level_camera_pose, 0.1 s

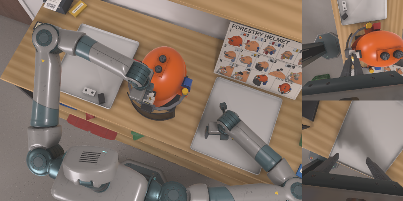R 225 1559 343, 0 100 0, 100 0 -7, 111. L -100 1349 477, 2 100 6, 37 -6 93, 9. Base. Camera 1657, -5 95 32, 100 6 0
R556890336500600500600500493111 L475837369502600506537494593009 B500500500

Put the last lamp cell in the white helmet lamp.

L475839369502600506537494593006
